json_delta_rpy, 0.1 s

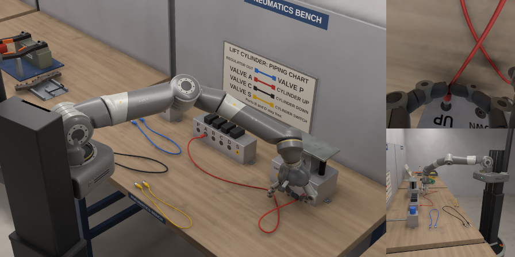R 599 -558 49, 21 -13 -97, 13 99 -11, 2, tips 0 -16 159, 30 105 171, 0 9 162, -30 105 171. Base. Camera -957 -1122 1401, 70 46 -54, 55 -84 0

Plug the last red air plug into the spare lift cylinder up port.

{"arm": {"position": {"x": 2.4, "y": 0.3, "z": 0.0}, "rotation": {"roll": 0.1, "pitch": 0.1, "yaw": 0.8}, "grip": 0.00, "index": {"index_x": 0.0, "index_y": 1.2, "index_z": -0.8}, "ring": {"ring_x": 0.0, "ring_y": 1.3, "ring_z": -0.4}}}
